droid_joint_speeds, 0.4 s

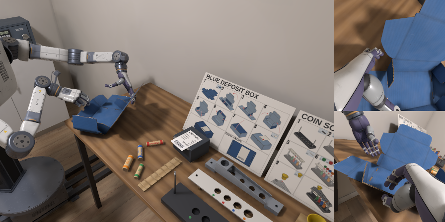R joints 47 12 -74 121 -6 -101 91, 482 67 842, 37 27 -89, 92 -21 32, 18, tips 15 31 123, 23 64 124, 6 64 124, -10 40 66, -21 39 59. L joints 66 29 -53 61 92 -78 46, 655 116 862, -46 -71 -54, -81 8 58, 96, tips 15 36 106, 21 -130 107, 4 -131 108, -13 -131 105, -31 -125 83. Torso joints 583. Base. Camera 962 -979 1553, -3 81 -58, 100 4 0

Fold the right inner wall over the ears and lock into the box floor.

[-0.02, 0.06, -0.04, -0.11, -0.01, 0.16, 0.06, 0.85, -0.001, -0.011, 0.006, 0.001, -0.005, 0.002, -0.001, -0.001, 0.004, 0.000, -0.001, 0.004, 0.000, 0.000, 0.002, -0.07, 0.00, -0.04, 0.25, -0.06, 0.11, 0.21, 0.00, 0.000, 0.000, 0.000, 0.000, 0.000, 0.000, 0.000, 0.000, 0.000, 0.000, 0.000, 0.000, 0.000, 0.000, 0.000, -0.001, 0.000, 0.000, 0.000]
